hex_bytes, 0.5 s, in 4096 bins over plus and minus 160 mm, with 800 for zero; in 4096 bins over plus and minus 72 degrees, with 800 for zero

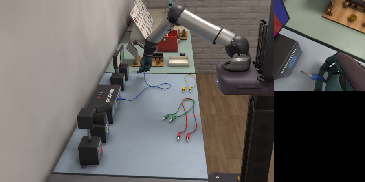R -13 822 2021, -38 83 -40, 9 46 88, 1, tips 18 35 105, 19 57 108, 7 45 63, -10 43 56, -22 42 51. Base. Camera 864, -2 42 91, 100 4 0

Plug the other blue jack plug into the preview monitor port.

87D8268328007F980CFFF7F479283C7F186A84580080D7F4800800800800800800800800800
